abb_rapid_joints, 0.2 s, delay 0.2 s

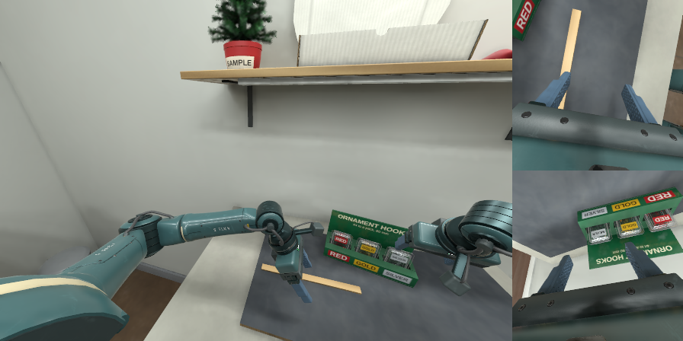R joints 86 47 -84 106 -121 78 -118, 561 -198 193, 55 -1 -84, 1 100 -1, 85. L joints 60 39 -68 111 -103 71 -16, 432 49 105, 9 -49 -87, -99 -17 -1, 82. Torso joints 436. Base. Camera 112 40 548, 82 40 -41, 44 -90 0
T_ROB_R: MoveAbsJ [86.0,47.0,-83.8,106.2,-120.7,77.5,-118.4], vmax, fine, tool0;
T_ROB_R: g_MoveTo 84.7;
T_ROB_L: MoveAbsJ [59.9,39.5,-67.7,110.9,-103.3,70.8,-15.8], vmax, fine, tool0;
T_ROB_L: g_MoveTo 82.3;
Set_torso [435.7];
Set_base [0.0,0.0,0.0];

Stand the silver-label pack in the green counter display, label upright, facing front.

Stop;
